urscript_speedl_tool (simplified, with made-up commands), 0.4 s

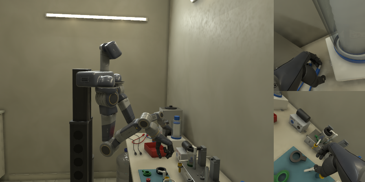R 158 481 1186, 1 100 0, 98 0 21, 23, tips 15 28 124, 24 66 126, 7 66 125, -10 40 66, -21 40 59. L 285 603 1822, -5 99 -10, -92 -9 -39, 35, tips 15 -22 124, 23 -72 125, 6 -71 125, -10 -40 66, -21 -39 59. Base. Camera 622, 0 10 99, 100 -2 0

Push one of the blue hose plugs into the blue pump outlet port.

right: speedl(in_tool([0.000, 0.000, 0.000, 0.00, 0.00, 0.00]), a=5)
right: rq_move(194)
right: set_thumb([0.000, 0.000, 0.000])
right: set_index([0.000, 0.000, 0.000])
right: set_middle([0.000, 0.000, 0.000])
right: set_ring([0.000, 0.000, 0.000])
right: set_little([0.000, 0.000, 0.000])
left: speedl(in_tool([-0.028, -0.002, -0.039, 0.00, 0.00, 0.00]), a=5)
left: rq_move(162)
left: set_thumb([0.000, 0.000, 0.000])
left: set_index([0.000, 0.000, 0.000])
left: set_middle([0.000, 0.000, 0.000])
left: set_ring([0.000, 0.000, 0.000])
left: set_little([0.000, 0.000, 0.000])
set_base([0.000, 0.000, 0.000])
